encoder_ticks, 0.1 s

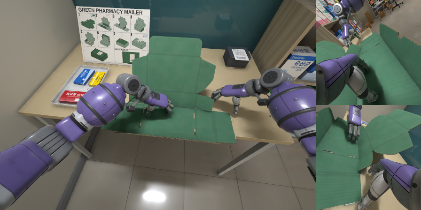R joints 60 34 -29 66 70 -72 -53, 560 -246 34, -4 -4 -100, 53 85 -5, 94, tips 15 -8 124, 21 101 126, 4 101 125, -12 102 121. L joints 55 24 -42 85 63 -67 -47, 495 45 17, 6 0 -100, -21 98 -1, 70, tips 16 -3 124, 21 -89 125, 4 -87 125, -13 -89 122. Torso joints 466. Base. Head 7 53. Camera 141 9 546, 60 7 -79, 12 -99 0
2733,2435,1723,2801,2849,1229,1440,94,15,-8,124,21,101,126,4,101,125,-12,102,121,2676,2325,1565,3016,2768,1287,1512,70,16,-3,124,21,-89,125,4,-87,125,-13,-89,122,466,0,0,2048,2126,2647

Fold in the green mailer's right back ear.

2721,2429,1719,2831,2844,1228,1468,94,15,-8,125,21,101,126,4,101,125,-12,102,121,2669,2322,1561,2996,2766,1299,1495,66,15,-6,124,21,-86,126,4,-87,125,-13,-89,122,465,0,0,2048,2126,2647
